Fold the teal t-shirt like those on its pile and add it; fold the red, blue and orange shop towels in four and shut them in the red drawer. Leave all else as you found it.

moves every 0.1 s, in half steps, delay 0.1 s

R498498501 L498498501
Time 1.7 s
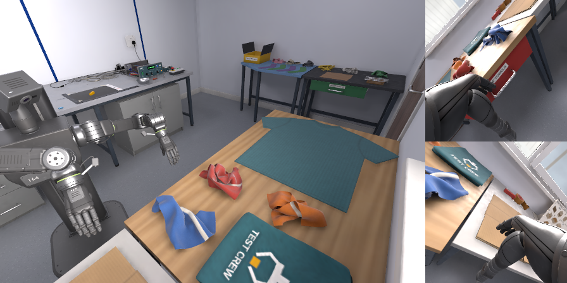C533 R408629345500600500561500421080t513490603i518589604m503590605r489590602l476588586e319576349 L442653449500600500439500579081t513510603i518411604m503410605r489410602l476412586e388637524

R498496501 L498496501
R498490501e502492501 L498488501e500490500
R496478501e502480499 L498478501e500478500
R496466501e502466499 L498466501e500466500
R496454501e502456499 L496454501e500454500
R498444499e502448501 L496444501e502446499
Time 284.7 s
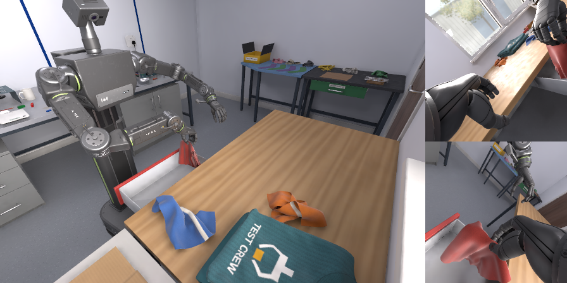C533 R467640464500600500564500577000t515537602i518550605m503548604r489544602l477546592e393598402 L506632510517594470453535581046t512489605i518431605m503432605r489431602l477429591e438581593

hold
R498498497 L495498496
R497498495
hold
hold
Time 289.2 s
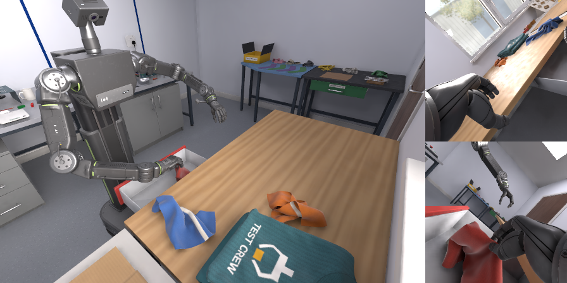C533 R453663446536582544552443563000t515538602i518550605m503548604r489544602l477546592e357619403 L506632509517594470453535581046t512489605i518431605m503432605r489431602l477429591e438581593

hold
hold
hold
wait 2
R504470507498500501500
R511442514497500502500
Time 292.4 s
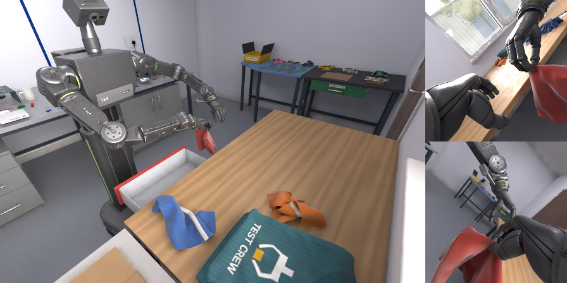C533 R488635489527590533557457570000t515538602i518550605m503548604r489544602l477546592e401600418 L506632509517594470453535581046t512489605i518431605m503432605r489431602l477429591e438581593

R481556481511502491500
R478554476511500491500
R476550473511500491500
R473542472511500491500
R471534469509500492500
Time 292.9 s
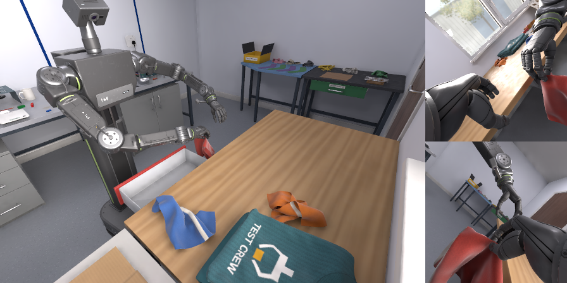C533 R485648485533585540554448566000t515538602i518550605m503548604r489544602l477546592e393609419 L506632509517594470453535581046t512489605i518431605m503432605r489431602l477429591e438581593

R469528465509500492500
R467522462509500492500
R465520458509500492500
R462520458509500492500
R461518456509500492500
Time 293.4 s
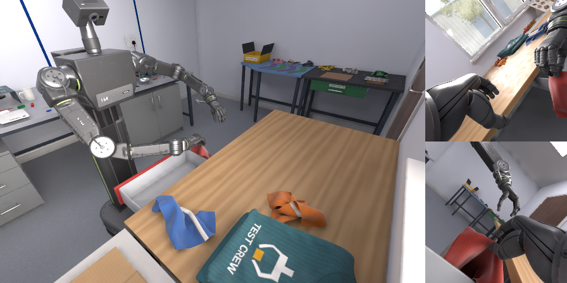C533 R479653477538580546551441562000t515538602i518550605m503548604r489544602l477546592e383616418 L506632509517594470453535581046t512489605i518431605m503432605r489431602l477429591e438581593

R460518454509500492500
R462516453509500492500
R462516453509500492500
R463518455507500493500e461512491
R462518458507500496500e465510489
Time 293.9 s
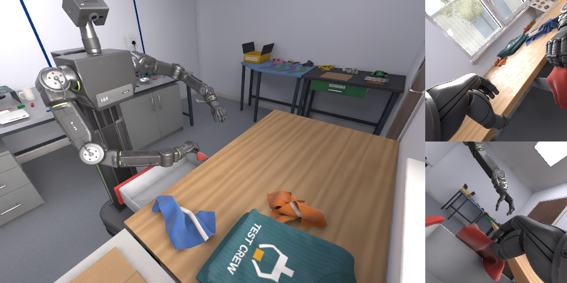C533 R472657469542576550548435559000t515538602i518550605m503548604r489544602l477546592e374620417 L506632509517594470453535581046t512489605i518431605m503432605r489431602l477429591e438581593

R462518458505500497500e467508488
R463516459505500497500e469508491
R462516458505500497500e467508497
R466514460504500495500
R475510471i499489496
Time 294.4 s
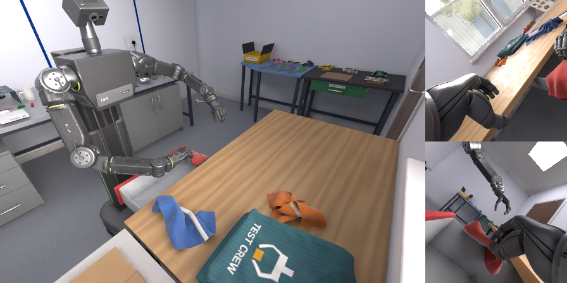C533 R464660460544572554546431556000t515538602i518550605m503548604r489544602l477546592e367622415 L506632509517594470453535581046t512489605i518431605m503432605r489431602l477429591e438581593

hold
hold
hold
hold
hold
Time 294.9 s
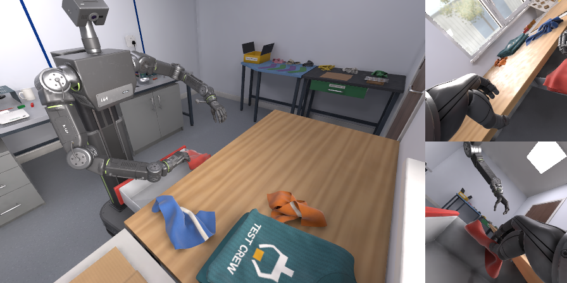C533 R461662457545571554545430555000t515538602i518550605m503548604r489544602l477546592e364622415 L506632509517594470453534581046t512489605i518431605m503432605r489431602l477429591e438581592

hold
R494510494498500501500
R489522490498500504500
R486532485496500505500
R485534483496500505500
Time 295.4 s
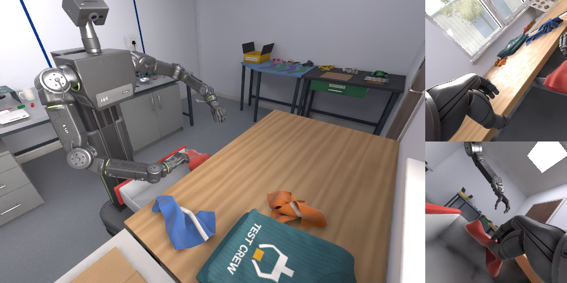C533 R460664456544572554546431555000t515538602i518550605m503548604r489544602l477546592e364623415 L506632509517594470453535581046t512489605i518431605m503432605r489431602l477429591e438581592

R485534483493500504500
R485532483493500504500
R485532483493500504500
R485532483493500504500
R485532483494500506500
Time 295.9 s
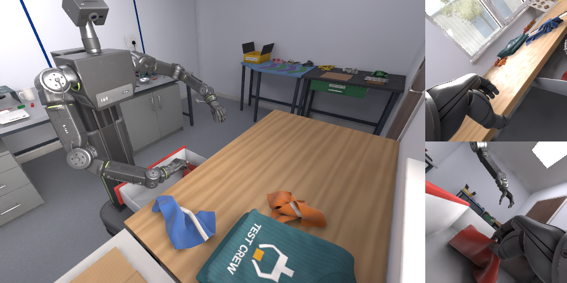C533 R457672452541576550548435559000t514538602i518550605m503548604r489544602l477546592e364623415 L506632509517594470453535581046t512489605i518431605m503432605r489431602l477429591e438581592

R485532483494500506500
R484532482493500507500
R482532483492500505500
R482530483492500505500
R483524484492500505500
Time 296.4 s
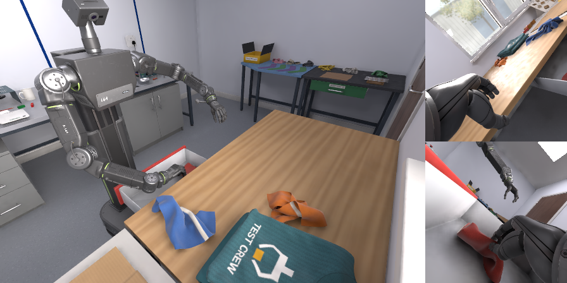C533 R454680448538580546551440562000t514538602i518550605m503548604r489544602l477546592e364623415 L506632509517594470453535581046t512489605i518431605m503432605r489431602l477429591e438581592

R486518485
R489512486
R490508487
R489506490
R491502494
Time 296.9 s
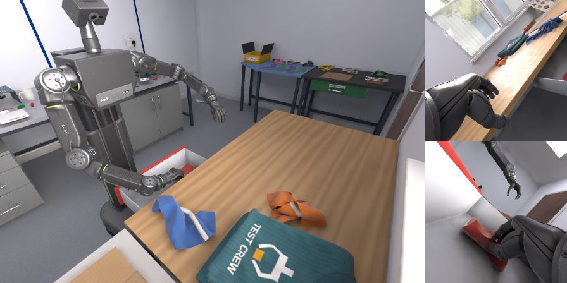C533 R452683445537582544552443563000t514538602i518550605m503548604r489544602l477546592e363623414 L506632509517594470453535581046t512489605i518431605m503432605r489431602l477429591e438581592

hold
hold
hold
R501500502
R503500505
R504500507
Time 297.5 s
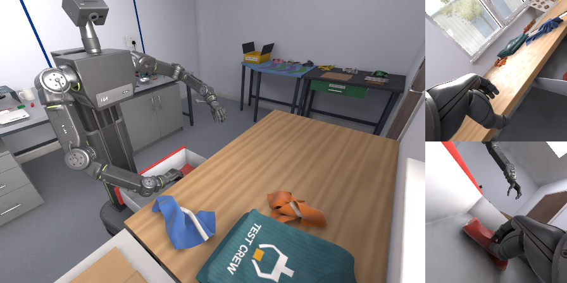C533 R452683445537582544552443563000t514538602i518550605m503548604r489544602l477546592e363623414 L506632509517594470453535581046t512489605i518431605m503432605r489431602l477429591e438581592

R504500507
Rt500508497i499491497m501498499r500501500l500501500
Rt499497501i500498500m501502501r500505501l499505500
Rt498490502i500502500m500504501r500508500l499507500
Rt498489502m500504501l500506500
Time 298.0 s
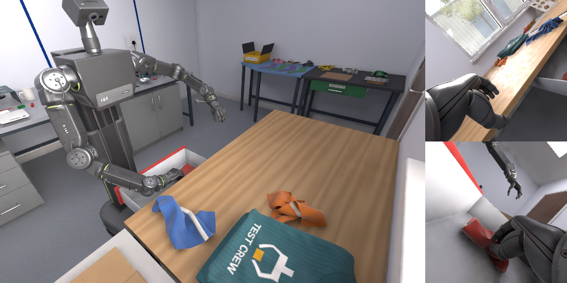C533 R452683446537582544552443563001t514536603i518549605m504549605r489547602l477549592e364623415 L506632509517594470453535581046t512489605i518431605m503432605r489431602l477429591e438581592

Rt499491502
Ri500503500m500502500r500503500l500503500
R496498498t500496500i500504500m500504500r500504500l500504500
hold
Rm500502500
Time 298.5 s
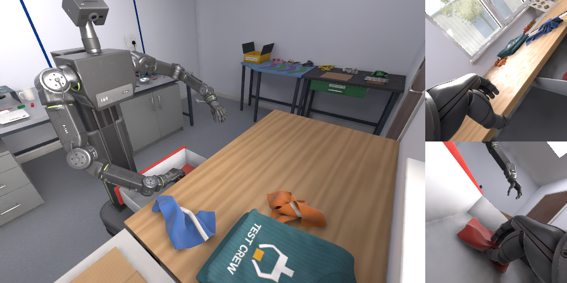C533 R452683446537582544552443563018t512524604i518555605m503555605r489555602l477557592e363623415 L506632509517594470453535581046t512489605i518431605m503432605r489431602l477429591e438581592

Rt500497500i500502500m500502500r500502500l500502500
R496500498t500496500i500503500m500503500r500503500l500504500
Rt500497500l500503500
R494498494499500503500t500498500i500502500m500502500r500502500l500502500
R490496492496500505500t500498500i500502500m500502500r500502500l500502500
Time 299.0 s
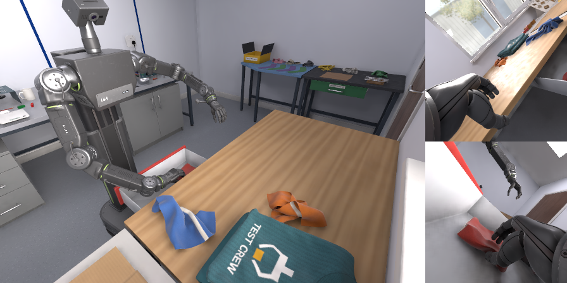C533 R452683445536582544552443563025t512520604i518558605m503558605r489559602l477561592e363623414 L506632509517594470453535581046t512489605i518431605m503432605r489431602l477429591e438581592

R487496487493500507500l500501500e489494474
R482496483492500505500l500501500e484492470
R481494477492500505500m500501500
R478494476493500507500t500499500i500501500r500501500l500501500
R478492476493500507500
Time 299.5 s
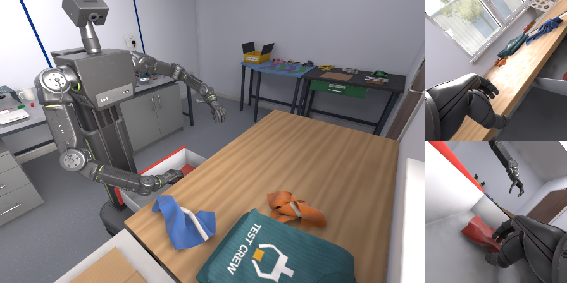C533 R449683442533586540555449566028t512519604i518560605m503560605r489560602l477562592e360621410 L506632509517594470453535581046t512489605i518431605m503432605r489431602l477429591e438581592

R478490476493500507500t500498500i500502500m500502500r500502500l500502500
R479484478493502507500
R480476479493504507500t501497500i500502500m500502500r500502500l500503500
R482462478493506507500
R482450478493506507500t500497500i500502500m500502500r500502500l500502500
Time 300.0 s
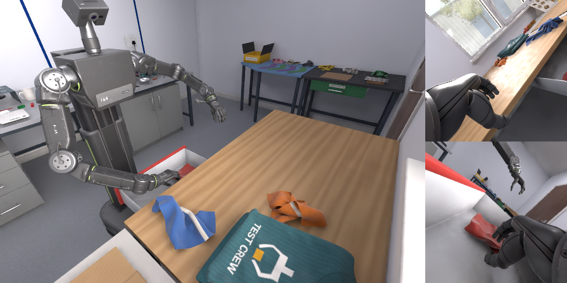C533 R445680437529590534558456568033t513516604i518562605m503562605r489563602l477565592e355619403 L506632509517594470453535581046t512489605i518431605m503432605r489431602l477429591e438581592

R481440481493506507500
R482432483493508507500t500498500i500503500m500503500r500503500l500502500
R482430483493508507500
R483430484493508507500t500498500l500502500
R486432485493514507500e482456452
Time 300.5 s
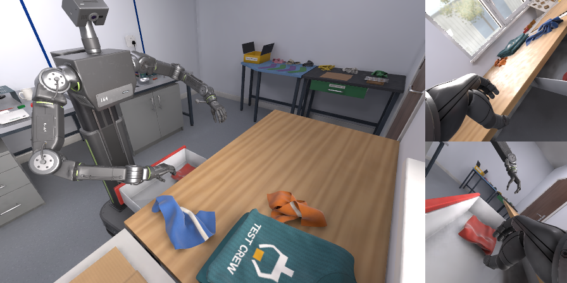C533 R441667433525593526564463567039t513514604i518566605m503566605r489566602l476567592e349612393 L506632509517594470453535581046t512489605i518431605m503432605r489431602l477429591e438581592

R487436487495520508500i500501500m500501500r500501500e481458458
R489436486497526507500
R491436485499528506500t500499500i500501500m500501500r500501500l500501500
R493436485498530504500m500501500
R495434484498530504500t500498500i500501500m500501500r500501500l500502500
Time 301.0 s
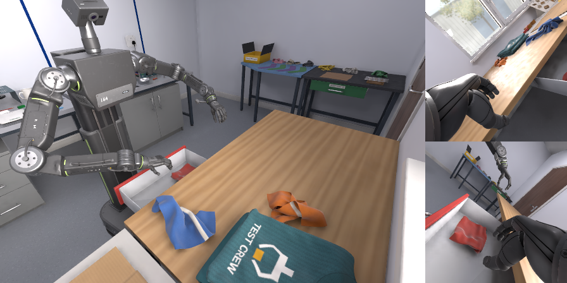C533 R439652429524595518578470555042t512512604i518567605m503567605r489567602l476569592e343603384 L506632509517594470453535581046t512489605i518431605m503432605r489431602l477429591e438581592

R498434485498530504500t500499500i500501500m500501500
R499434484498530504500t500499500i500502500m500501500r500502500
R499434484498530504500t500499500m500501500
R500436486498528504500
R501454490498520504500
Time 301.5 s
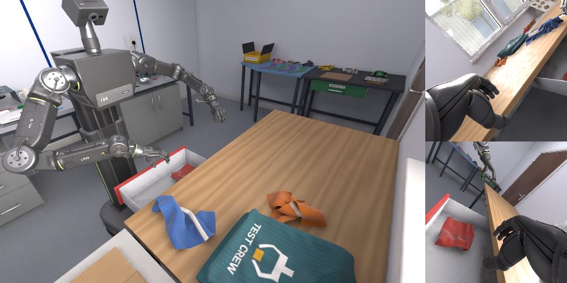C533 R439638425524596511589473538045t512510604i518569605m503568605r489569602l476570592e339603384 L506632509517594470453535581046t512489605i518431605m503432605r489431602l477429591e438581592

hold
R499492498
hold
hold
hold
R505496485500506500500 L495498477502498503500
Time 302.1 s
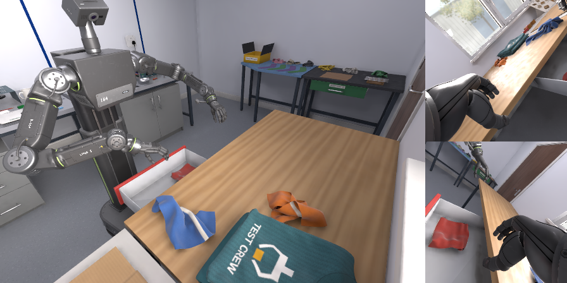C533 R440635424524597509591475534046t512510604i518569605m503568605r489569602l476570592e339603384 L506632509517594470453535581046t512489605i518431605m503432605r489431602l477429591e438581592

R514494473501514502500 L492496453505494504500
R521492461500518504500 L493494436505492504500
R523492457500520504500 L494492430507490503500
R524492455500520504500 L493492429505492504500
R523492457500522504500 L493492429505490504500
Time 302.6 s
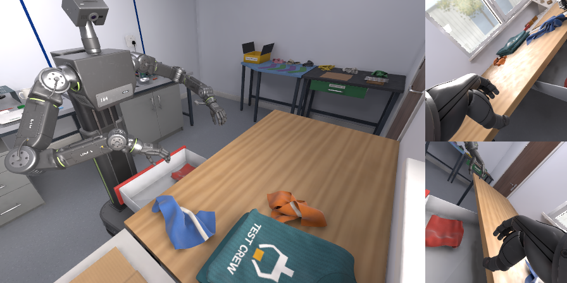C533 R443634419522597507594476526046t512510604i518569605m503568605r489569602l476570592e341604384 L505632500516595474449531580046t512489605i518431605m503432605r489431602l477429591e441587588

R523492457500522504500 L492492430505492504500
R523490457499520506500 L492490430505490504500
R523490457498520504500 L492492430507492503500
R523490457499520506500i500499500r501499500 L493492429505492504500i500501500l500501500
R523492457500522504500 L493492429505492504500
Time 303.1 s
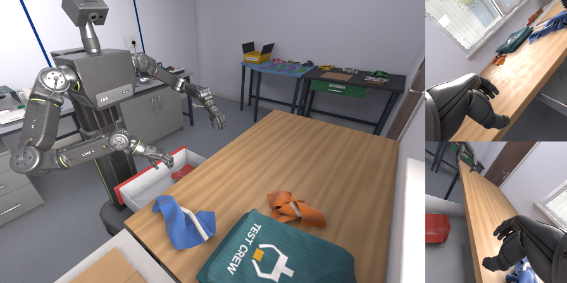C533 R448632409519598504598480510046t512510604i518569605m503568605r489569602l476570592e346604384 L504631484514597479442525578046t512489605i518431605m503432605r489431602l477429591e445601572

R523492457500522504500 L492492430505490504500
R523492457499520503500 L492492430505490504500
R524490459498520504500 L492492430507492503500
R523490457498520504500 L492492430507492503500
R523490457499520506500t500501500 L492494430505492504500m500501500
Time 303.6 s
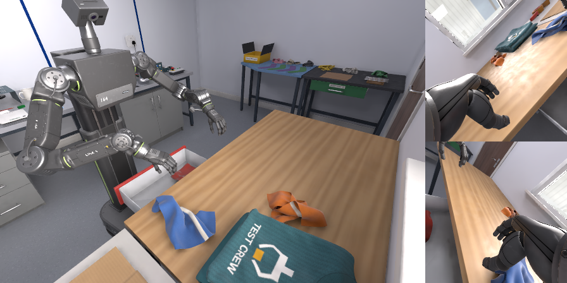C533 R453631400517599501599483496045t512510604i518568605m503568605r490568602l476570592e351604385 L503630470512598484437520575045t512489605i518432605m503432605r489431602l477430591e448607559

R523490457500520504500 L492492430505492504500
R523492457500522504500 L492492430505492504500
R524490459500522504500 L492492430505492504500
R522490460499522506500 L492494430505490504500
R524490459499520506500 L493492432505490504500
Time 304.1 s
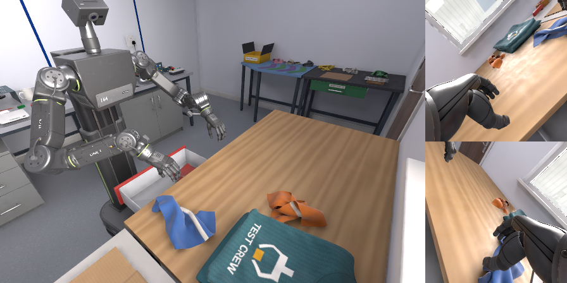C533 R459629390512599499597488479045t512511604i518568605m503568605r490568602l476570592e359603385 L502629454509599489431514571045t512489605i518432605m503432605r489431602l477430591e452610539

R524492459498520504500m500499500l501499500 L493492432507492503500r500501500
R523490457498520504500 L493492432507492503500
R521492461499520503500 L492492434505492504500
R515492474499514503500 L495494454
R506496487 L495496477
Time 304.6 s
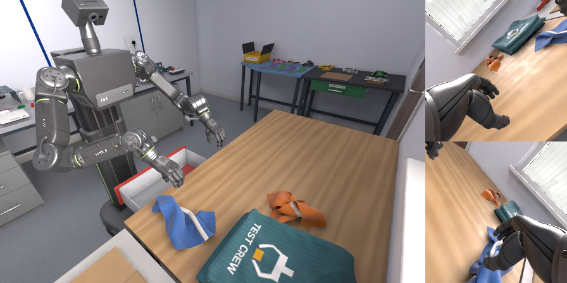C533 R464628381509600497593491465044t512511604i518568605m503568605r490568602l477570592e365602386 L500627439506600494426509567045t512489605i518432605m503432605r489432602l477430591e453608523

hold
hold
R499498503
hold
hold
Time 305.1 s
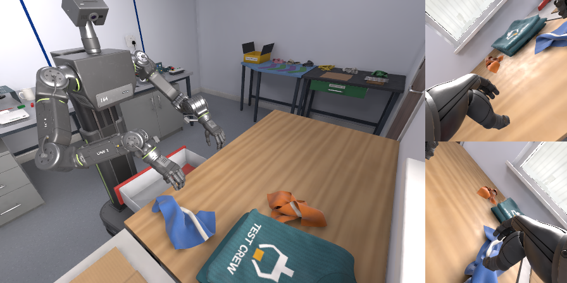C533 R465627380508600497593491463044t512511604i518568605m503568605r490568602l477570592e366601386 L500627437506600494426509566045t512489605i518432605m503432605r489432602l477430591e453608523

hold
R499498503 L502500503
hold
hold
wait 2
B503498498
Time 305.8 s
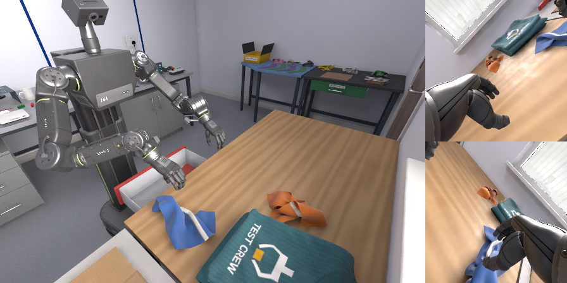C533 R465627380508600497593491464044t512511604i518568605m503568605r490568602l477570592e366601386 L501628438506600494426509566045t512489605i518432605m503432605r489432602l477430591e453608523

B513491491
B525481482
R502506492 B535473474
B541468470
B543468469
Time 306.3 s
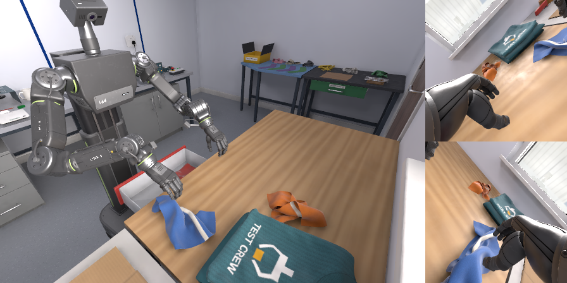C533 R463627360508600496590491458044t512511604i518568605m503568605r490568602l477570592e364601369 L502628416506600493430509571045t512489605i518432605m503432605r489432602l477430591e461608499

B538471472
B529478478
B517487487
hold
hold
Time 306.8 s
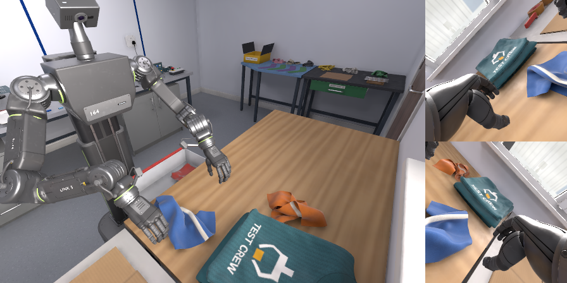C533 R459628333508600496587491451044t512511604i518568605m503568605r490568602l477570592e361602354 L502628385505600494436508576045t512489605i518432605m503432605r489432602l477430591e467609478

hold
hold
hold
hold
hold
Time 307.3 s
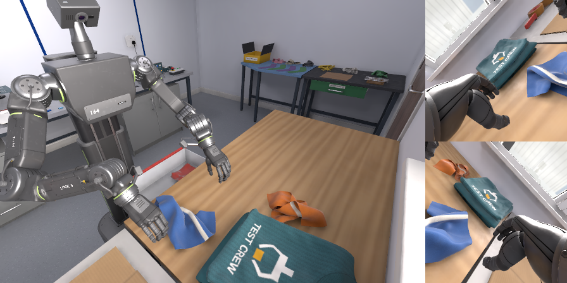C533 R459628334508600496587491451044t512511604i518568605m503568605r490568602l477570592e361602354 L502628386505600493436509576045t512489605i518432605m503432605r489432602l477430591e467608477

hold
hold
hold
hold
R518506509501494502500t500502500i500499500m500499500r500497500l500498500 L494506487501506502500t500499500i500501500r500502500l500502500
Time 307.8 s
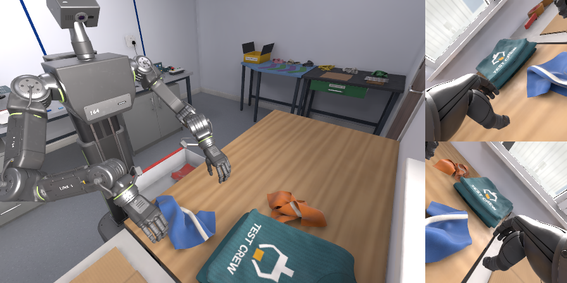C533 R459628334508600496587491451044t512511604i518568605m503568605r490568602l477570592e361602354 L502628387505600493436509576045t512489605i518432605m503432605r489432602l477430591e467608477

R534514516500486503500t501508499i500496500m500498499r500495500l500496500 L490514475503514500500t501489499i500506500m500503500r500504500l500505500
R546520521500480503500t500504500i500495500m500496500 L486520465503520500500t500498500i500502500m500502500r500502500l500504500
R549522522500480503500t500505500i500497500m500498500r500496500l500496500 L486522462503520500500t500496500i500505500m500505500r500505500l500505500
R546522521501480504500t500500501r500499500l500499500 L488524463504520502500t500496500i500503500m500502500
R544522521501480504500t500503500i500496500m500495500r500496500l500496500 L489522465504520502500t501484497i500508499m500504499r500505500l500504500
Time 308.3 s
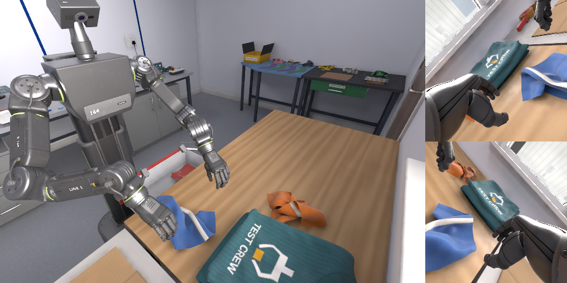C533 R466631337506600497591493459035t513516604i518564605m503564605r490563602l477565592e368601355 L500631381504600495443507582037t513485605i518436605m503435605r489436602l477435591e466607473

R541522518503480503500t500503500 L487524469503522503500t500497500i500503500m500504500
R538524518501480502500t500504500i500496500m500495500r500496500l500496500 L488524471501522502500t500495499i500504500m500503500r500504500l500504500
R534526516501480502500t500504500i500496500m500496500r500497500l500497500 L488524473501520502500t501484495i499510498m500507499
R530526517500478503500t500504499i500498500m500499500r500495500l500495500 L491526476504520502500t499499501i500503500m500504500r500504500l500504500
R524526514500478503500t500501500m500498500r499499500l500498500 L491526479504520502500t499504502i500501501m500504501
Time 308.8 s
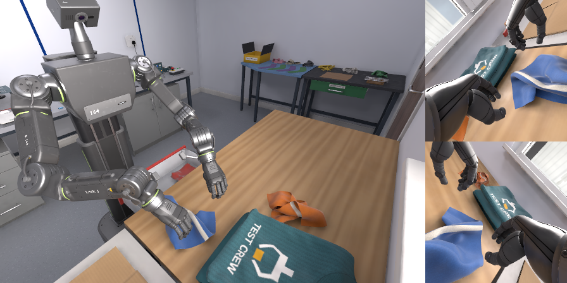C533 R474636341503600499596496473025t513521604i518559605m503558605r490558602l477560592e376600358 L498636374502600497456504590016t513471603i517445605m503441605r489442602l477441591e466605468

R520526512500480503500t500503500i500496500m500495500r499496500l500495500 L493526482503520500500t500500501i500502500m500501500r500504500l500504500
R515526508501480504500 L493528488503520500500t500502501i500501500m500502500r500501500l500502500
R511526507503482503500t500504500i500496500m500496500r500497500 L492528491501520502500t501495498i500503499m500502499r500502500l500502500
R507530505501486502500i500499500m500499500 L492530494501514502500t502483493i500509497m500506498
R502534506t500509498i500496499m500498499 L495532497501508502500t500501500i500499500m500500501
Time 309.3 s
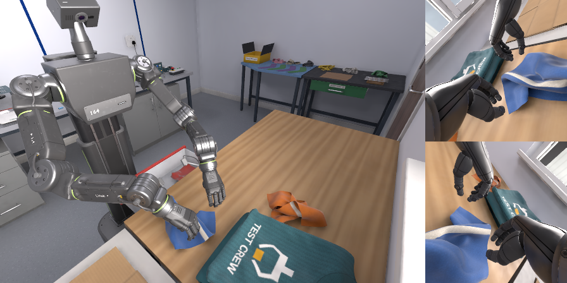C533 R479642343501600500599499488016t513525604i518554605m503553605r489553602l477554592e382598360 L497643370500600499470501595011t513471604i517448605m503446605r489446602l477445591e466603463

R501538504t499500500i499500500m500499500 L496538498t500494498i500502499m500502499
R498540504t500506498i500496499m500498499 L496540498t499511504i500496502m500499501
R501540504t500497501i500500501m500500501 L496540498
R499536506t500504499i500498500m500499500 L496536498
R500528503t500496502i500502501m500501501 L497528500
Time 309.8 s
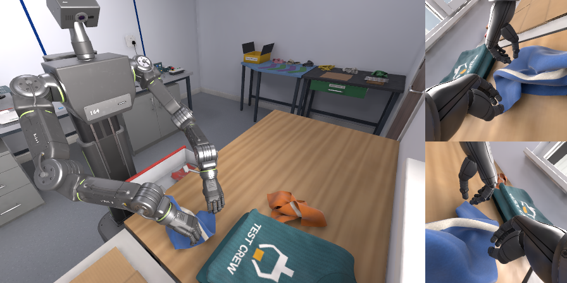C533 R480652343500600500600500492009t513530603i518551605m503551605r489553602l477554592e385600363 L496652369499600500474500596011t513472604i518448605m503448605r489447602l477445591e463604461

R498520501t500497501i500501500m500501500 L496520501t500501500
hold
hold
L498502501i500499500
hold
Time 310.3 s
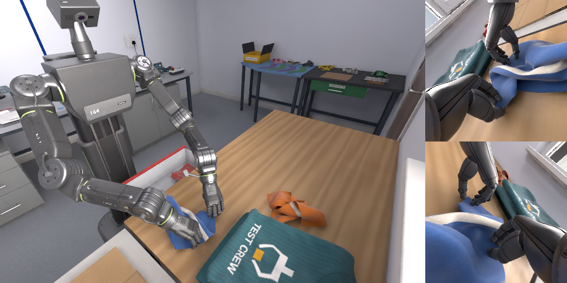C533 R480655344501600500600499492011t513528604i518552605m503552605r489553602l477554592e385600364 L495655369500600500473500596013t513473605i517449605m503448605r489447602l477445591e463604460

Rt500498500
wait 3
Rt500498501m500501501 L501502504i501498501
R498500504 L504502507m500499501
Ri500501501 L509502514
R501502504i500501500 L515502518
R502502506 L523502525i500498500
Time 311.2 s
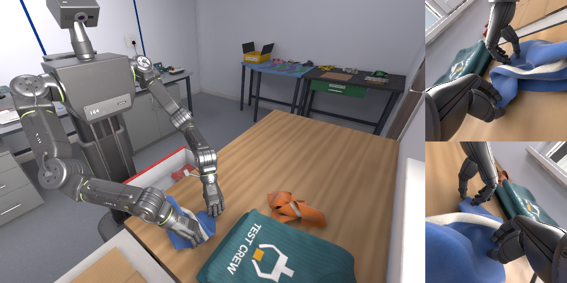C533 R480655344501600500600499492013t513526605i518552605m503552605r489553602l477554592e385600364 L496655369500600500473500596013t513473605i518448606m503448605r489447602l477445591e463604461

R504502507 L531502531
R504502507 L534502534i499499500
R505502509m500502501 L535502536i499500500
R506502508t501500500 L536502537
R508502509 L535502536
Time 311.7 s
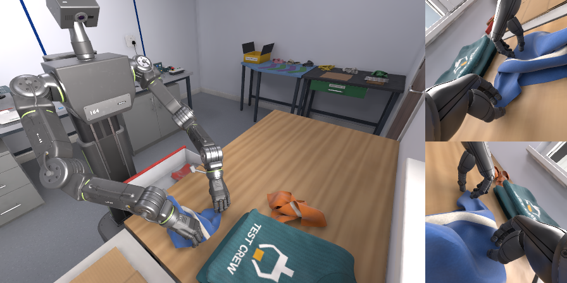C533 R481655345500600500600500492014t512525605i518553605m503552605r489553602l477554592e387600365 L503655375500600500474500596014t513473605i518447605m503448605r489447602l477445591e466604465

R509502511t502500500 L534502534i500501500
R509502514500502500500 L531502531500498500500
R513502518t502500500 L531502531
R518502522500504500500t502500500 L532502533502496499500
R523502525m500503501 L535502533
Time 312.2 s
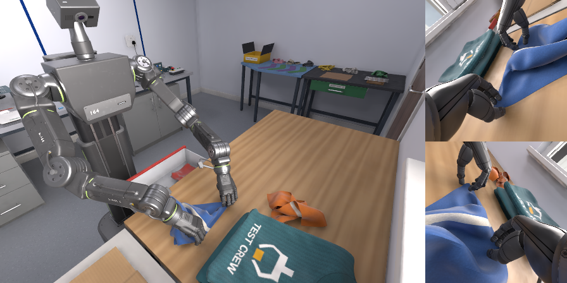C533 R483655347500600500600500491013t512526605i518553605m504552605r489553602l477554592e389600366 L510655382500600499473501596014t513473605i517448605m503447606r489447602l477445591e468604469

R527502529500504500500t501500500 L537502535502496499500m500501500
R530502533500504500500t501500500 L537502535500496500500
R531502534500504500500 L537502535501494502500
R532502536500504500500 L535502533
R534502537500504500500 L534502532i500501500
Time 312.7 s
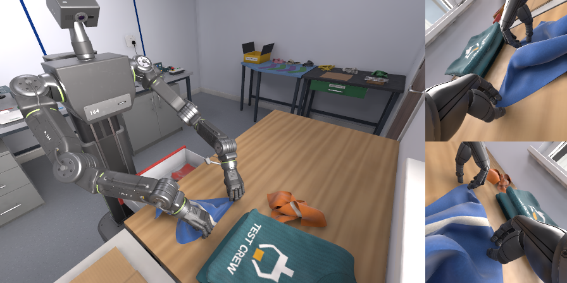C533 R490655353500600500599500488013t513527604i518553605m504552605r489553602l477554592e395598371 L517655388500600500470500595013t513473605i518448605m504448605r489447602l477445591e471602472

R532502536500504500500 L531502531500496500500m500501500
R528502534500504500500 L530502530
R526502531500504500500m499502501 L527502527500496500500
R523502528500504500500e531480521 L525502524502496499500i500499500m499500500
R518502522500504500500e526480515 L519502520502494499500
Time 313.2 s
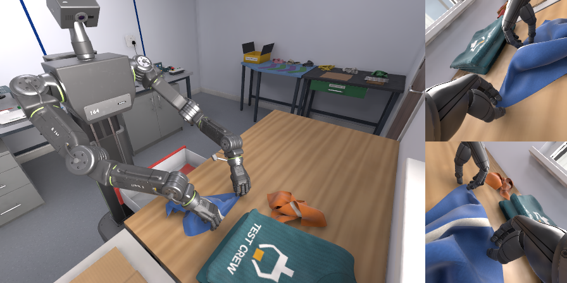C533 R496655360500600500599500486013t513527604i518553605m503552605r489553602l477554592e401596376 L523655393500600499468501595012t513473605i518449605m504449605r489447602l477445591e472602474

R513502515500504500500i500499500e522482511 L515502518
R506490511500506500500t500497500i500502500m500505501r500502500l500503500e508490501 L512490514500494500500t500503500i500496500m500496500r500498500l500498500
R499470506500510500500t500496500i500503500m500506500 L507472512500490500500i500495500
R494448499500512500500t500494500i500505500m500508500r500504500l500505500 L505450509500488500500t500505500i500493500m500494500r500495500l500495500
R486434493500514500500t500497500m500503500 L501432510502486499500i500497500
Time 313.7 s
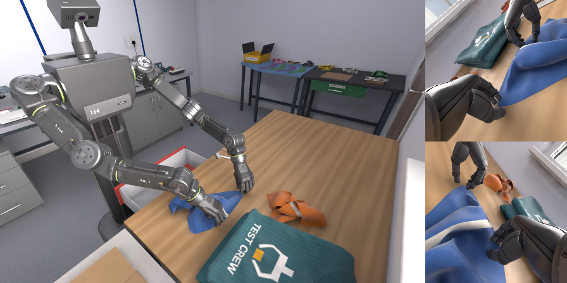C533 R499654363500600500598500482018t513524604i518554605m503556606r489554602l477556592e403594377 L527654396500600499464500593017t513475605i518445605m503446605r489446602l477444591e473601476

R480432491500514500500t500496500i500505500m501502500r500505500l500505500 L498430510502486499500t500505500i500497500m500496500r500495500l500495500
R476440486500516500500 L495440509500484500500
R472454482500516500500t500495500i500505500m500503500r500505500l500505500 L496454508500484500500t500505500i500496500m501496500r500495500l500496500
R469466479500514500500 L495466509500486500500l500497500e507494512
R465476474500514500500t500495500i500504500m500504500r500505500l500504500 L495476509500486500500t500504500i500496500m500496500r500496500l500496500
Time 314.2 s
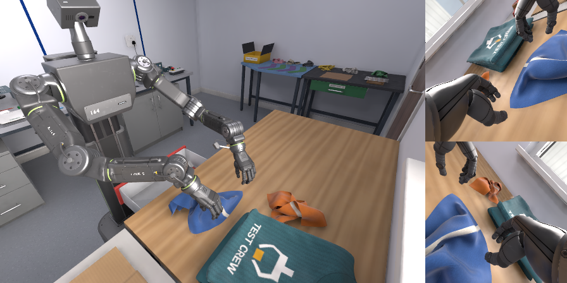C533 R496641360500600500596500471029t513519604i518561605m504560605r489561602l477563592e398594370 L527641398500600500454500589029t512482605i518440605m503440605r489439602l477438591e475600481

R461482472500514500500m500503500l500503500 L492482509500486500500t500504500i500496500m500496500r500497500l500496500
R459488469500514500500t500495500i500504500m500504500r500504500l500504500 L491488510500486500500t500504500i500496500m500496500r500496500l500496500
R453494466501514502500m500504500r500503500l500504500 L491492510500486500500t500504500i500496500m500496500r500496500l500496500
R459498469501512502500i500503500 L491496508500488500500
R473498481
